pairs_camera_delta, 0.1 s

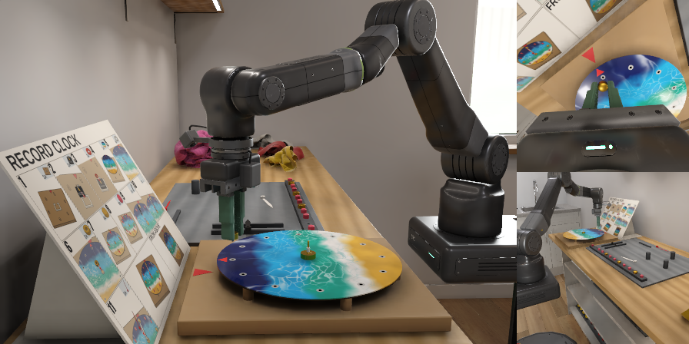R -42 94 797, 1 98 19, 48 -17 86, 17. Base. Camera 344, 0 -98 -19

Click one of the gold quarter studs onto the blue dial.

position x=+0 y=+6 z=+2 rotation rx=-0.2 ry=+0.0 rz=+0.1 grip=-10 | base forward=+0 left=+0 turn_left=+0.0
